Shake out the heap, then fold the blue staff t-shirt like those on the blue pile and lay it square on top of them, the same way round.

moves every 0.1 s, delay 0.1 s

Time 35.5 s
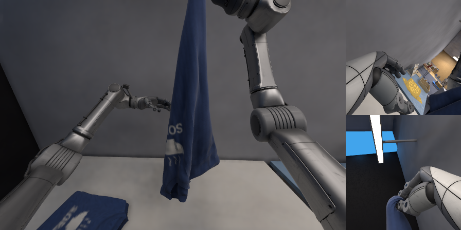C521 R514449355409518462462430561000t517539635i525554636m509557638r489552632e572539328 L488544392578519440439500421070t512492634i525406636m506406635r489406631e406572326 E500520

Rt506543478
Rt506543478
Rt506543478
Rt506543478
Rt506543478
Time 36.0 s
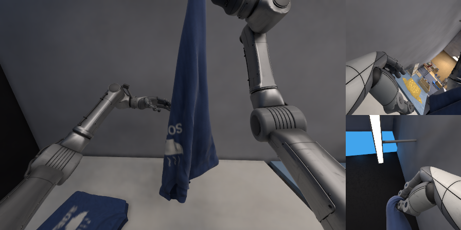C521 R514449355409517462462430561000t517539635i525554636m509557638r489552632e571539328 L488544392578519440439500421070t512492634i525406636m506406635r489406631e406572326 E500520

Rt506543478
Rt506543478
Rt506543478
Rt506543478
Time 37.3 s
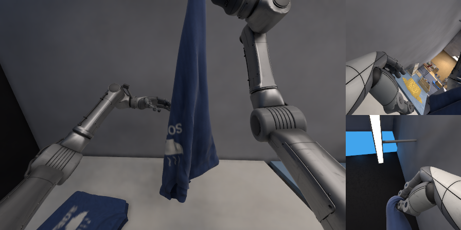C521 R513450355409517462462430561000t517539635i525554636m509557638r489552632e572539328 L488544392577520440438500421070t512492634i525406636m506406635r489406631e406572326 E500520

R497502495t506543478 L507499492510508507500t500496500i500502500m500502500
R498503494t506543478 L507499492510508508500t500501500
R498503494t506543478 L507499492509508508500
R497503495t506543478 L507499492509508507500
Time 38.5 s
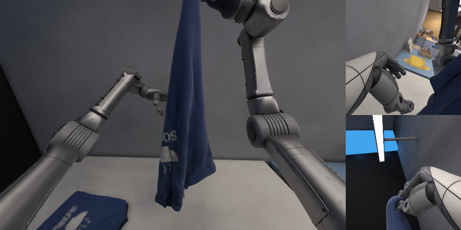C521 R509454350409517463462430561000t517539635i525554636m509557638r489552632e570545329 L495546384541565436414505449065t512489634i525409636m506408635r489408631e422554331 E500520

R497502494t506543478 L507499491510508507500
R497502494t506543478 L507499490510509507500
R497502494t506543478 L507499490510509507500
R497503495t506543478 L508501489509509506500
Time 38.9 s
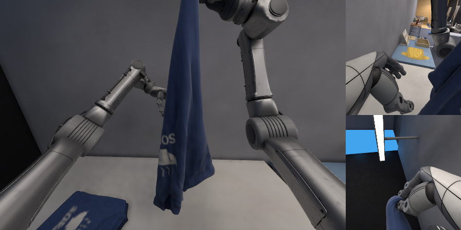C521 R508455348409517463462430561000t517539635i525554636m509557638r489552632e570547329 L497547381526577442408502461065t512489634i525409636m506408635r489408631e427549331 E500520

R496503495t506543478 L508502488507510503500
R496503495t506543478 L509503486506512501500
R496502494t506543478 L510503485506513500500e511495500
R496502494t506543478 L510503485506513500500e511495500
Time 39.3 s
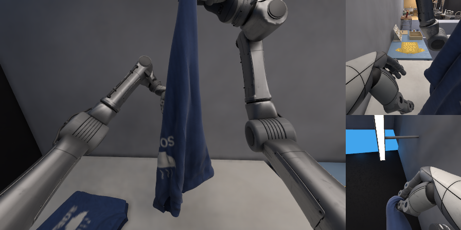C521 R507457347409517463462430561000t517539635i525554636m509557638r489552632e570549330 L500548377514584448403501475065t512489634i525409636m506408635r489408631e431547331 E500520

R496502494t506543478 L509502485506512500500e512498501
R496503494t506543478 L510503485506512501500
R497503495t506543478 L510503485506512501500
R497503495t506543478 L510503485506513500500
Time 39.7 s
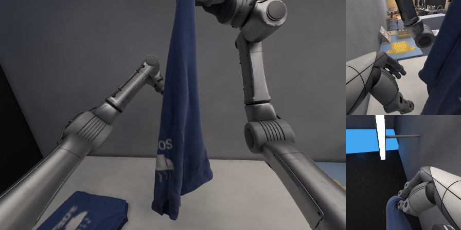C521 R505458345409517462462430561000t517539635i525554636m509557638r489552632e570550330 L504550372504589454400502494065t512489634i525409636m506408635r489408631e434547331 E500520

R496502495t506543478 L509503485506513500500e509493500
R496502495t506543478 L509503485506512501500e507491499
R496502494t506543478 L509502485506512501500e509492499
R497502495t506543478 L507502487504510500500e508495499
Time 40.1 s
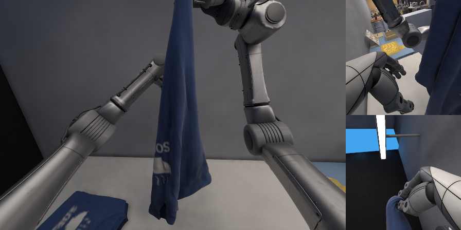C521 R504460344409517462462430561000t517539635i525554636m509557638r489552632e570552330 L508552367496593463401501513065t512489634i525409636m506408635r489408631e436545331 E500520

Rt506543478
Rt506543478
R498499498t506543478
Rt506543478
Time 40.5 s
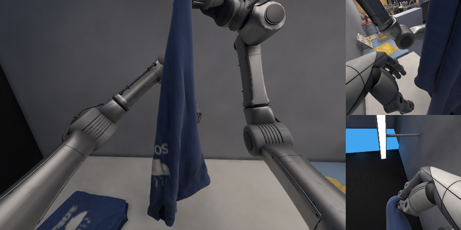C521 R504460344409517462462430561000t517539635i525554636m509557638r489552632e570553330 L510553364492594466402500521065t512489634i525409636m506408635r489408631e437544331 E500520

Rt506543478
Rt506543478
R499499498t506543478 L498499497
Rt506543478
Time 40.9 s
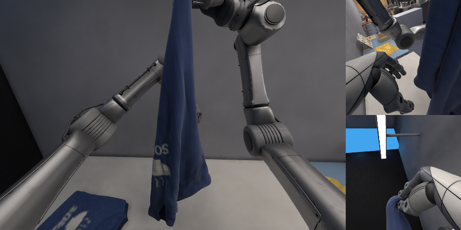C521 R503460343409517462462430561000t517539635i525554636m509557638r489552632e570553330 L510553364493594466402500521065t512489634i525409636m506408635r489408631e437544331 E500520

R498499498t506543478
Rt506543478
Rt506543478
Rt506543478
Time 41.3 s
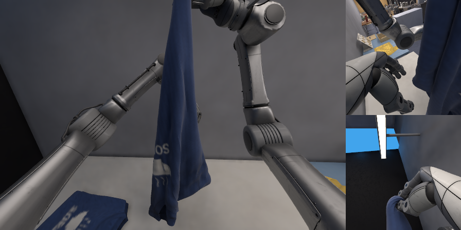C521 R503460343409517462462430561000t517539635i525554636m509557638r489552632e570553330 L509553364493594466402500521065t512489634i525409636m506408635r489408631e437544331 E500520

Rt506543478
Rt506543478
Rt506543478
Rt506543478
Rt506543478
Rt506543478
Rt506543478
Rt506543478 L499500497
Rt506543478 L498501492
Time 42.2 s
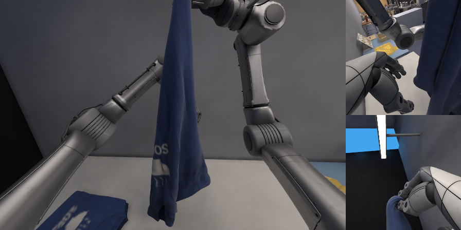C521 R503460343409517462462430561000t517539635i525554636m509557638r489552632e570553330 L509553364493594466402500521065t512489634i525409636m506408635r489408631e437544331 E500520

Rt506543478 L497502487
Rt506543478 L497502485
Rt506543478 L497503485
Rt506543478 L497503485
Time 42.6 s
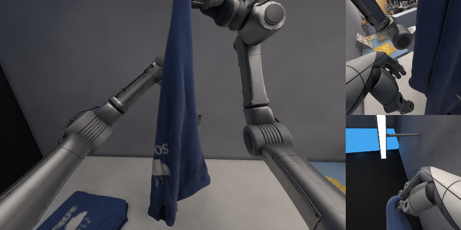C521 R503460343409517462462430561000t517539635i525554636m509557638r489552632e570553330 L509554360493594466402500521065t512489634i525409636m506408635r489408631e433547331 E500520

Rt506543478 L498503485
Rt506543478 L498502485
Rt506543478 L498502487
Rt506543478 L498501492
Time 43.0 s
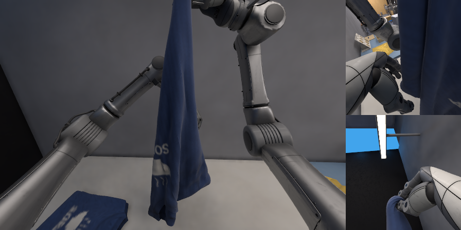C521 R503460343409517462462430561000t517539635i525554636m509557638r489552632e570553330 L508555354492594467402500521065t512489634i525409636m506408635r489408631e428550331 E500520

Rt506543478
Rt506543478
Rt506543478
Rt506543478
Rt506543478 Lm500501500r500501500
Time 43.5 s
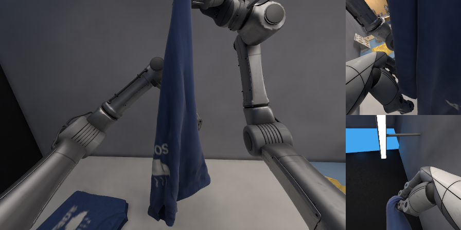C521 R503460343409517462462430561000t517539635i525554636m509557638r489552632e570553330 L508556353493594466402500521065t512489634i525409636m506408635r489408631e427551331 E500520

Rt506543478 Lt501497500i500504500m500504500r500504500
Rt506543478 Lt501496500i500505500m500505500r500505500
Rt506543478 Lm500505500r500505500
Rt506543478 Lt501496500i500505500m500505500r500505500
Rt506543478 Lt501496500i500505500m500505500r500505500
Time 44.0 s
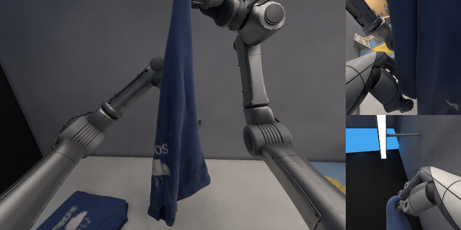C521 R503460343409517462462430561000t517539635i525554636m509557638r489552632e570553330 L508556353493594466402500521056t513486634i525413636m506414635r489413631e427551331 E500520

Rt506543478 Lt501496500i500505500m500505500r500505500
Rt506543478 Lt501496500i500505500m500505500r500505500
Rt506543478 Lt501496500i500505500m500505500r500505500
Rt506543478 Lt501496500i500505500m500505500r500505500
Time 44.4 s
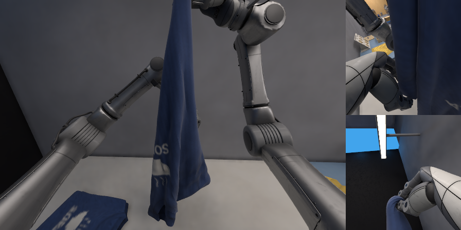C521 R503460343409517462462430561000t517539635i525554636m509557638r489552632e570553330 L508556353493594466402500521045t513481634i525420636m506420635r489419631e427551331 E500520

Rt506543478 Lt501496500i500505500m500505500r500505500
Rt506543478 Lt501496500i500505500m500505500r500505500
Rt506543478 Lt501496500i500506500m500505500r500505500
Rt506543478 Lt501496500i500506500m500505500r500505500
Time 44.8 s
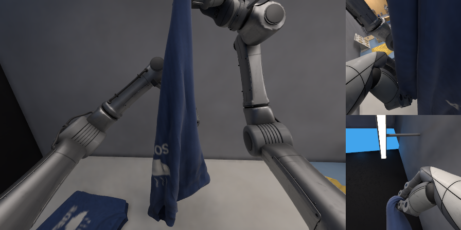C521 R503460343409517462462430561000t517539635i525554636m509557638r489552632e570553330 L508556353493594466402500521035t514477634i525425636m506425635r489425631e427551331 E500520

Rt506543478 Lt501496500i500506500m500505500r500505500
Rt506543478 Lt501496500i500506500m500505500r500505500
Rt506543478 Lt501496500i500506500m500505500r500505500
Rt506543478 Lt501496500i500506500m500505500r500505500
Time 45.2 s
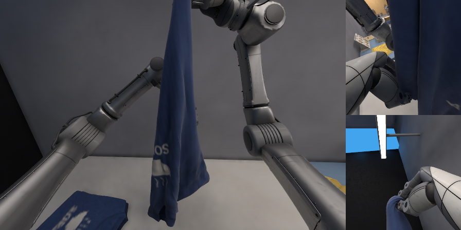C521 R503460343409517462462430561000t517539635i525554636m509557638r489552632e570553330 L508556353493594466402500521022t515471634i525433636m506432635r489432631e427551331 E500520

Rt506543478 Lt501496500i500506500m500505500r500505500
Rt506543478 Lt501496500i500506500m500505500r500505500
Rt506543478 Lt501496500i500506500m500505500r500505500
Rt506543478 Lt501495500i500507499m500505499r500505500
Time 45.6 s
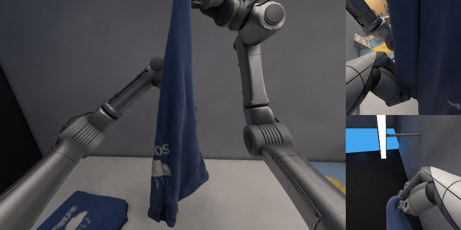C521 R503460343409517462462430561000t517539635i525554636m509557638r489552632e570553330 L508556353493594466402500521013t516467634i525440636m506438636r489437631e427551331 E500520

Rt506543478 Lt501495500i500507499m500505500r500505500
Rt506543478 Lt501495500i500506499m500505500r500505500
Rt506543478 Lt501495500m500505500r500505500
Rt506543478 Lt501494500m500506500r500505500
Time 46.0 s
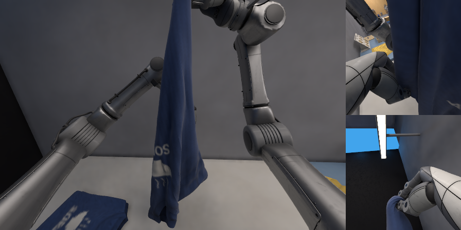C521 R503460343409517462462430561000t517539635i525554636m509557638r489552632e570553330 L508556353493594466402500521003t516464635i525446636m506443636r489443632e427551331 E500520

Rt506543478 Lt501495499m500502499
Rt506543478 Lt502479493i497512496m500506497
Rt506543478 Lt504464485i494520491m499511494
Rt506543478 Lt506458479i492524488m499514493
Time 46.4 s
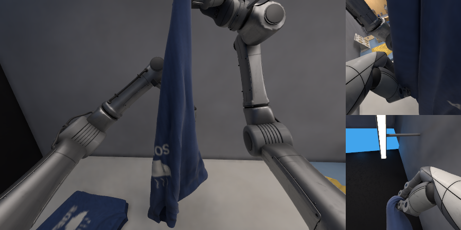C521 R503460343409517462462430561000t517539635i525554636m509557638r489552632e570553330 L508556353493594466402500521000t516462635i526447635m507445636r489448632e427551331 E500520

Rt506543478 Lt506458478m499514492
Rt506543478 Lt506458478
Rt506543478 Lt506459479
Rt506543478 Lt505459479
Rt506543478 Lt505459479
Rt506543478 Lt505459479
Rt506543478 Lt505459479
Rt506543478 Lt505459479
R500499498501501500500t506543478 L498498499501499499500t505459479
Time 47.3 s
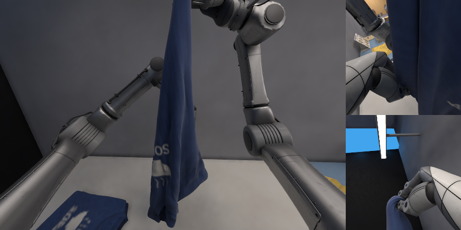C521 R503460343409517462462430561000t517539635i525554636m509557638r489552632e570553330 L508556353493594466402500521000t517461635i526447635m504448635r489448631e427551331 E500520

R504499499502505499500t506543478 L493493502502495497500t505459479
R508500501503509498500t506543478 L488487505503490496500t505459479
R510500501504511497500t506543478 L486484507504487495500t505459479
R511500501505512497500t506543478 L486484506504487494500t505459479
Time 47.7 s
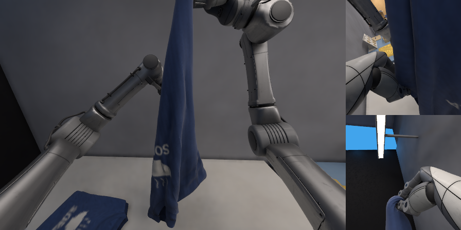C521 R505461344406520471466429562000t517539635i525554636m509557638r489552632e573552330 L505552355500595469401503512000t517461635i526447635m504448635r489448631e423551331 E500520

R511500501505512497500t506543478 L486485507504487494500t505459479
R510501502505511497500t506543478 L486485507504488494500t505459479
R510501502504511497500t506543478 L486485507504487495500t505459479
R510501501504512497500t506543478 L486485506504487495500t505460479
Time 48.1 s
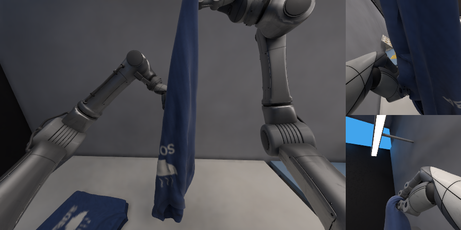C521 R509461346404525487472426562000t517539635i525554636m509557638r489552632e582551328 L501547358512596475401511496000t517460635i526447635m504448635r489448631e413551329 E500520

R510500500504512497500t506543478 L486484506504487494500t505460479
R510500500505511497500t506543478 L486484506504488494500t505460479e478498491
R510500501505511497500t506543478e512499495 L486485506504488494500t505460479e480498492
R510501502505512497500t506543478 L486485507504487495500t505460479
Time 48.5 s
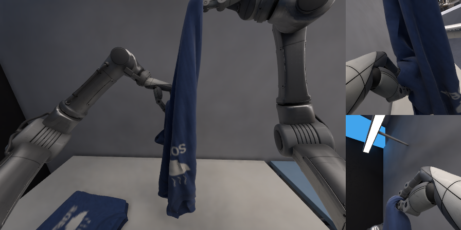C521 R514462348405530505479424561000t517539635i525554636m509557638r489552632e590549325 L495541362523596484404520478000t517460635i526446636m504448635r489448631e403550325 E500520

R509501502504512497500t506543478 L487486507504487494500t505460479
R510501501504511497500t506543478 L487485506504488494500t505460479
R510501501505511497500t506543478 L487485505504488494500t505460479
R509501502504511496500t506543478 L487483505505487495500t505460480
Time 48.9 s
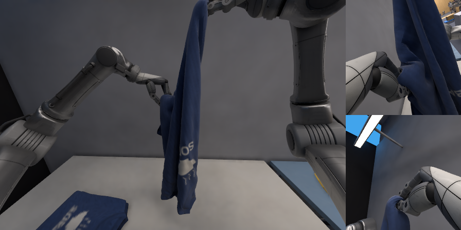C521 R518463350408533522486421559000t517540635i525554636m509557638r489552632e597548322 L490535366533594494412529462000t517460634i526446636m504448635r489448631e395550322 E500520

R510504504502511494500t506543478 L486480502506487496500t505460480
R511506505501511492500t506543478 L484477499506487497500t505460480
R511508506500510491500t506543478 L483475498507487497500t505460480
R511508506500510490500t506543478 L483474498507487498500t505460480
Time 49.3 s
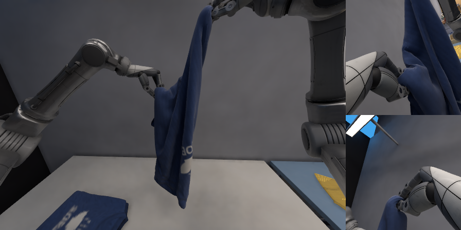C521 R524466354417540540489419558000t517540635i525554636m509557638r489552632e603545318 L484525369539591510424538448000t517460635i526446636m504448635r489448631e388547317 E500520

R511508506500510490500t506543478 L483475498507487498500t505460480
R511508507500510490500t506543478 L484475497507487498500t505460479
R511508507500510490500t506543478 L484475498507487497500t505460479
R510508507500510490500t506543478 L484475498507487497500t505460479
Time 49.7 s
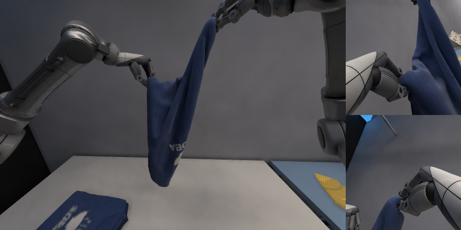C521 R529470358430551550486421560000t517539635i525554636m509557638r489552632e608541314 L477515369538588527436547439000t517459635i526446636m504448635r489448631e383543313 E500520

R510508507500509491500t506543478 L484475498507487498500t505460480
R510508507500510491500t506543478e503493496 L484474498507487498500t505460480
R511509507500510490500t506543478 L485475498507487498500t505460480
R510509507499510490500t506543478 L484475498507487498500t505460480
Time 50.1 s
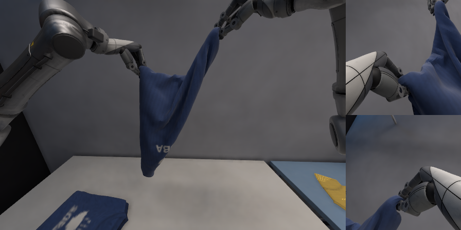C521 R533474362444559558484423562000t517539635i525554636m509557638r489552632e611537310 L471505370536584541449554433000t517459635i526446636m504448635r489448631e380538309 E500520

R510508507499510490500t506543478 L484475498507487498500t505460479
R510508507500510490500t506543478 L485475497507487498500t505460479
R510509507500510491500t506543478 L485475497507487498500t505460479
R510509507500510491500t506543478 L485475498507487498500t505460479
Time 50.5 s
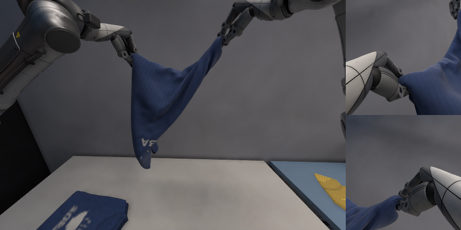C521 R539480366464567565482427566000t517539635i525554636m509557638r489552632e613533308 L463494370528577557466563431000t517459635i526446636m504448635r489448631e379534307 E500520

R510509507500510490500t506543478 L485475499507487497500t505460479
R510508507500509491500t506543478 L486478499506488498500t505460479m501512493
R506504503500505495500t506543478 L492486498504492499500t505460479
Rt506543478 L497494498t505460479
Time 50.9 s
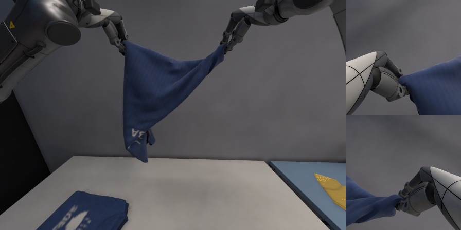C521 R544484370481570568482429568000t517539635i525554636m509557638r489552632e615530305 L457484371520571568480570432000t517459635i526446636m505448635r489448631e379529306 E500520

Rt506543478 Lt505460479
R499499499t506543478 Lt505460479
Rt506543478 Lt505460479
Rt506543478 Lt505460479
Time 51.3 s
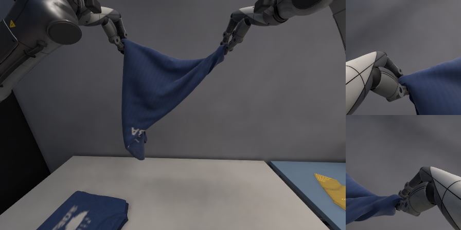C521 R544484370482571569482429568000t517539635i525554636m509557638r489552632e615530305 L456484371519571568481571432000t517459635i526446636m505448635r489448631e380529305 E500520

Rt506543478 L500499498t505460479
R500499499t506543478 Lt505460479
Rt506543478 Lt505460479
Rt506543478 Lt505460479
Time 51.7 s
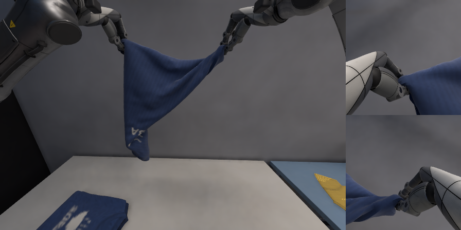C521 R544484370482570569482429568000t517539635i525554636m509557638r489552632e615530305 L456484371519570568481571432000t517459635i526446636m505448635r489448631e380529306 E500520

Rt506543478 Lt505460479
Rt506543478 Lt505460479
Rt506543478 Lt505460479
Rt506543478 Lt505460479
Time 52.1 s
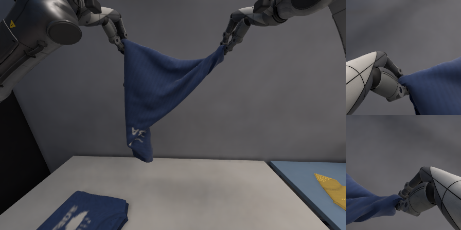C521 R544484370482570569482429568000t517539635i525554636m509557638r489552632e615530305 L456484371519571568481571432000t517459635i526446636m505448635r489448631e380529306 E500520

Rt506543478 Lt505460479
Rt506543478 Lt505460479
Rt506543478 Lt505460479
Rt506543478 Lt505460479
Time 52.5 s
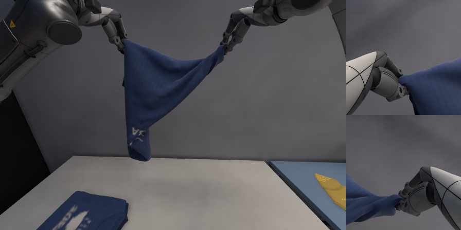C521 R544484370482570569482429568000t517539635i525554636m509557638r489552632e615530305 L456484371519571568481571432000t517459635i526446636m505448635r489448631e380529306 E500520

Rt506543478 Lt505460479
Rt506543478 Lt505460479
Rt506543478 Lt505460479
Rt506543478 Lt505460479
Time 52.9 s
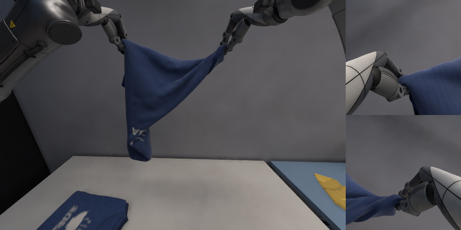C521 R544484370482570569482429568000t517539635i525554636m509557638r489552632e615530305 L456484371519570568481571432000t517459635i526446636m505448635r489448631e380529306 E500520

Rt506543478 Lt505460479
Rt506543478 Lt505460479
Rt506543478 Lt505460479
Rt506543478 Lt505460479
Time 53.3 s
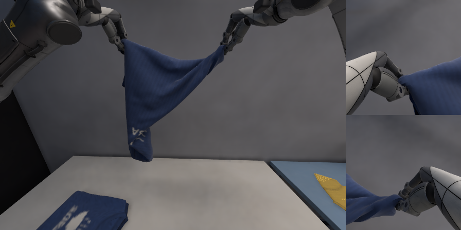C521 R544484370482570569482429568000t517539635i525554636m509557638r489552632e615530305 L456484371519570568481571432000t517459635i526446636m505448635r489448631e380529306 E500520

Rt506543478 Lt505460479
Rt506543478 Lt505460479
Rt506543478 Lt505460479
Rt506543478 Lt505460479
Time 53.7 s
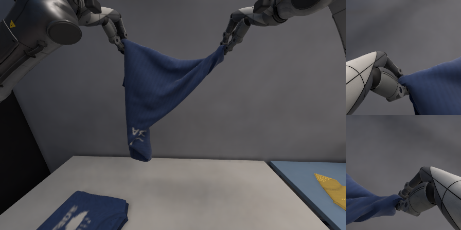C521 R544484370482570569482429568000t517539635i525554636m509557638r489552632e615530305 L456484371519570568481571432000t517459635i526446636m505448635r489448631e380529306 E500520

Rt506543478 Lt505460479
Rt506543478 Lt505460479
Rt506543478 Lt505460479
Rt506543478 Lt505460479
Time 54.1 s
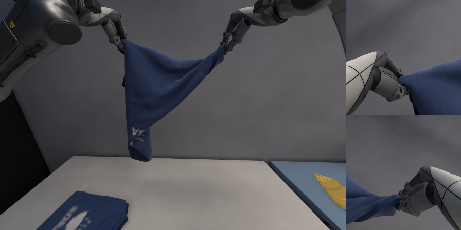C521 R544484370482570569482429568000t517539635i525554636m509557638r489552632e615530305 L456484371519570568481571432000t517459635i526446636m505448635r489448631e380529306 E500520

Rt506543478 Lt505460479
Rt506543478 Lt505460479
Rt506543478 Lt505460479
Rt506543478 Lt505460479
Rt506543478 Lt505460479
Rt506543478 Lt505460479
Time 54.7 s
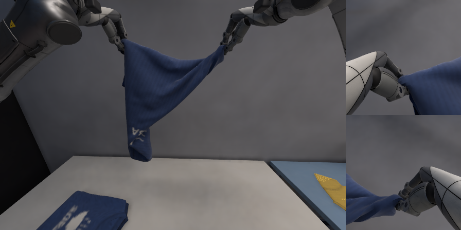C521 R544484370482570569482429568000t517539635i525554636m509557638r489552632e615530305 L456484371519570568481571432000t517459635i526446636m505448635r489448631e380529306 E500520

Rt506543478 Lt505460479
Rt506543478 Lt505460479
Rt506543478 Lt505460479 B499498500
Rt506543478 Lt505460479 B495491500
Rt506543478 Lt505460479 B489481500
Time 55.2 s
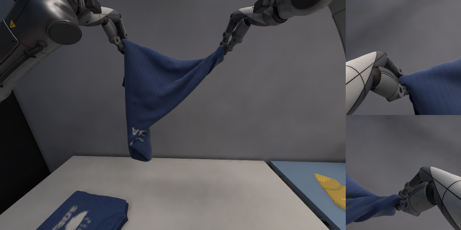C521 R544484370482571569482429568000t517539635i525554636m509557638r489552632e615530305 L456484371519571568481571432000t517459635i526446636m505448635r489448631e380529305 E500520

Rt506543478 Lt505460479 B483470500
Rt506543478 Lt505460479 B478460500
Rt506543478 Lt505460479 B473453500
R504499498500500500500t506543478 Lt505460479 B470447500
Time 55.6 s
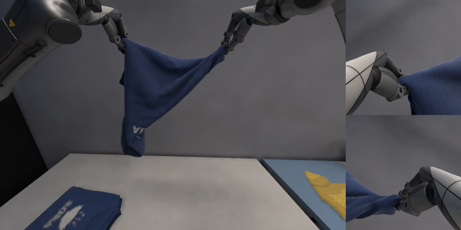C521 R545484370482571569482429568000t517539635i525554636m509557638r489552632e614530306 L457484370519570568481571432000t517459635i526446636m505448635r489448631e378528307 E500520

Rt506543478 Lt505460479 B468444499
Rt506543478 Lt505460479 B468442500
Rt506543478 Lt505460479 B468444500
R500500499t506543478 Lt505460479 B470447500
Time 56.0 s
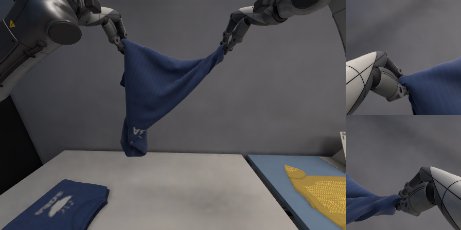C521 R544483370482571569482429568000t517539635i525554636m509557638r489552632e612530307 L456484371519570568481571432000t517459635i526446636m505448635r489448631e377529307 E500520

Rt506543478 Lt505460479 B473452499
Rt506543478 Lt505460479 B477459499
Rt506543478 Lt505460479 B482468500
Rt506543478 Lt505460479 B488479500
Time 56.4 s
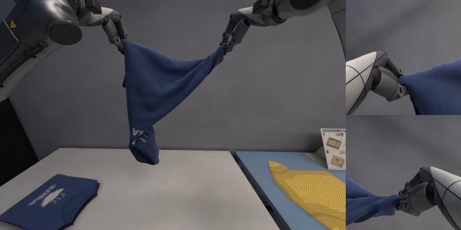C521 R544484371482570569482429568000t517539635i525554636m509557638r489552632e611530307 L456484371519570568481571432000t517459635i526446636m505448635r489448631e376529307 E500520

Rt506543478 Lt505460479 B495490500
Rt506543478 Lt505460479
Rt506543478 Lt505460479
Rt506543478 Lt505460479
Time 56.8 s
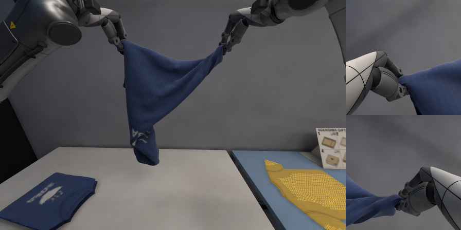C521 R543484371482571568482429568000t517539635i525554636m509557638r489552632e614530306 L456484371519571568481571432000t517459635i526446636m505448635r489448631e379529306 E500520

Rt506543478 Lt505460479
Rt506543478 Lt505460479
Rt506543478 Lt505460479
Rt506543478 Lt505460479
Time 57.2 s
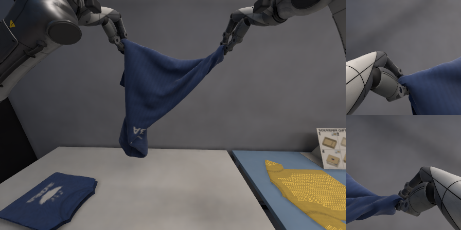C521 R544484370482571569482429568000t517539635i525554636m509557638r489552632e614530305 L456484371519570568481571432000t517459635i526446636m505448635r489448631e379529306 E500520

Rt506543478 Lt505460479
Rt506543478 Lt505460479
Rt506543478 Lt505460479
Rt506543478 Lt505460479
